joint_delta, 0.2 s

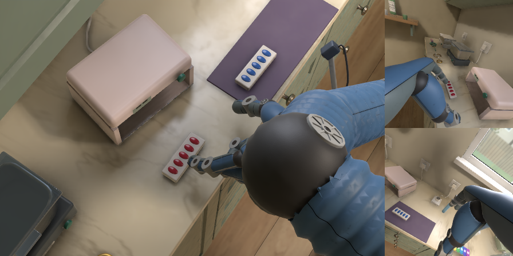R joints 159 7 -4 126 1 5 -9, 618 -320 1122, 0 0 -100, 100 0 0, 154, tips 26 -17 196, 37 167 199, 7 168 200, -22 168 194. L joints 99 -5 46 105 64 95 40, 638 72 901, 71 -4 -71, -5 -100 1, 75, tips 26 -6 198, 27 -143 200, 11 -70 119, -18 -65 106. Torso joints 340. Camera 442 459 2004, 21 -31 -93, -83 -56 0

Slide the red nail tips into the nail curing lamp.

R501499500500500499500500t500500500 L507539478539479500516499t500500500i500500500m500500500r500500500 T499
